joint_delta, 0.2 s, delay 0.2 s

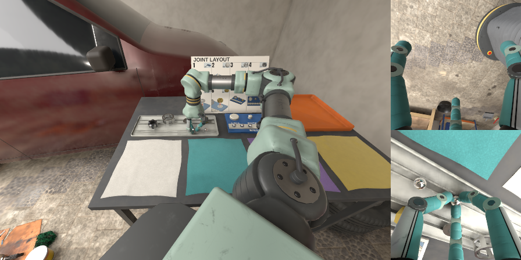R joints 101 79 -105 104 -120 102 134, 405 -475 20, 0 1 -100, 77 64 0, 14, tips 0 -15 147, 13 8 147, -13 7 147. L joints -13 113 25 123 -99 104 -83, 336 391 170, 0 0 -100, 0 -100 0, 142, tips 0 82 147, 71 -41 147, -71 -41 147. Torso joints 245. Base. Head -52 42. Camera 75 -66 488, 46 -58 -67, -79 -62 0

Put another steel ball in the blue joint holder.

R537508512503487563465486t500504498i495497497m504498498 L501500500500500500500500
